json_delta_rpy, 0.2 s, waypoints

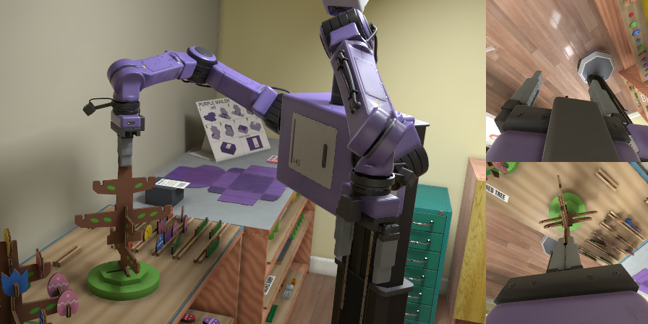R 531 -232 1134, 1 0 -100, 2 -100 0, 5. L 332 484 1149, 0 0 -100, 0 -100 0, 94. Base. Camera 922 1194 1560, -44 -86 -27, -90 44 6

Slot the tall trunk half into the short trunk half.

{"right": {"position": {"x": 1.0, "y": -0.6, "z": -3.6}, "rotation": {"roll": -0.2, "pitch": 0.8, "yaw": 0.2}, "grip": 0.00}, "left": {"position": {"x": 1.6, "y": -0.7, "z": 0.3}}}
